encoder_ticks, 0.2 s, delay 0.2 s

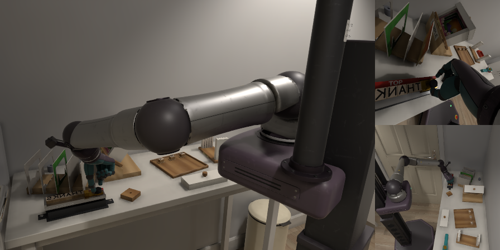R joints -79 94 -73 77 54 56 72, 536 276 72, -1 1 -100, 59 -81 -1, 19, tips 15 23 124, 15 70 126, 6 43 74, -10 40 66, -22 39 59. Torso joints 798. Base. Camera -237 653 533, 67 -68 -29, -70 -71 4
1146,3121,1218,2919,2664,2687,2870,19,15,23,124,15,70,126,6,43,74,-10,40,66,-22,39,59,798,0,0,2048

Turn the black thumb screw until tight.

1122,3059,1313,3044,2738,2421,2539,19,15,23,124,15,70,126,6,43,74,-10,40,66,-21,39,59,799,0,0,2048
